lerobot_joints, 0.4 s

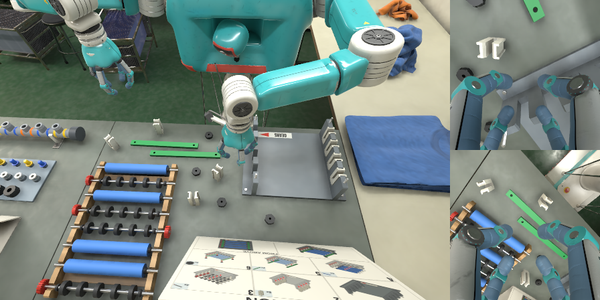R joints 79 84 -52 125 109 -99 -28, 360 -309 1015, 0 0 -100, 0 100 0, 41, tips 0 -27 123, 27 0 123, 0 27 123, -27 0 123. L joints 92 28 -80 85 -87 82 -87, 465 30 875, -1 -1 -100, -95 -32 1, 41, tips 0 27 123, 27 0 123, 0 -27 123, -27 0 123. Torso joints 382. Base. Camera 823 50 1417, -56 -8 -83, -11 99 -3
{"right_j1.pos": 78.6, "right_j2.pos": 83.6, "right_j3.pos": -52.2, "right_j4.pos": 124.8, "right_j5.pos": 108.7, "right_j6.pos": -98.6, "right_j7.pos": -28.2, "right_grip.pos": 32, "right_thumb_x.pos": 0.0, "right_thumb_y.pos": -27.0, "right_thumb_z.pos": 123.3, "right_index_x.pos": 27.2, "right_index_y.pos": 0.0, "right_index_z.pos": 123.1, "right_middle_x.pos": 0.0, "right_middle_y.pos": 27.2, "right_middle_z.pos": 123.1, "right_ring_x.pos": -27.2, "right_ring_y.pos": 0.0, "right_ring_z.pos": 123.1, "left_j1.pos": 91.6, "left_j2.pos": 27.8, "left_j3.pos": -80.5, "left_j4.pos": 84.8, "left_j5.pos": -86.8, "left_j6.pos": 82.3, "left_j7.pos": -86.8, "left_grip.pos": 32, "left_thumb_x.pos": 0.0, "left_thumb_y.pos": 27.3, "left_thumb_z.pos": 122.9, "left_index_x.pos": 27.1, "left_index_y.pos": 0.0, "left_index_z.pos": 123.2, "left_middle_x.pos": 0.0, "left_middle_y.pos": -27.0, "left_middle_z.pos": 122.9, "left_ring_x.pos": -26.8, "left_ring_y.pos": 0.0, "left_ring_z.pos": 123.3, "t1.pos": 382.2, "forward.pos": 0.0, "left.pos": 0.0, "turn_left.pos": 0.0}

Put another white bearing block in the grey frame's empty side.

{"right_j1.pos": 78.6, "right_j2.pos": 83.6, "right_j3.pos": -52.2, "right_j4.pos": 124.8, "right_j5.pos": 108.8, "right_j6.pos": -98.6, "right_j7.pos": -28.2, "right_grip.pos": 32, "right_thumb_x.pos": 0.0, "right_thumb_y.pos": -27.1, "right_thumb_z.pos": 123.3, "right_index_x.pos": 27.3, "right_index_y.pos": 0.0, "right_index_z.pos": 122.8, "right_middle_x.pos": 0.0, "right_middle_y.pos": 27.3, "right_middle_z.pos": 122.8, "right_ring_x.pos": -27.3, "right_ring_y.pos": 0.0, "right_ring_z.pos": 122.8, "left_j1.pos": 93.5, "left_j2.pos": 15.9, "left_j3.pos": -80.5, "left_j4.pos": 67.6, "left_j5.pos": -87.1, "left_j6.pos": 82.4, "left_j7.pos": -96.6, "left_grip.pos": 33, "left_thumb_x.pos": 0.0, "left_thumb_y.pos": 27.8, "left_thumb_z.pos": 123.3, "left_index_x.pos": 26.9, "left_index_y.pos": 0.0, "left_index_z.pos": 123.2, "left_middle_x.pos": 0.0, "left_middle_y.pos": -27.8, "left_middle_z.pos": 122.9, "left_ring_x.pos": -26.7, "left_ring_y.pos": 0.0, "left_ring_z.pos": 123.3, "t1.pos": 382.2, "forward.pos": -0.2, "left.pos": 0.0, "turn_left.pos": 0.0}
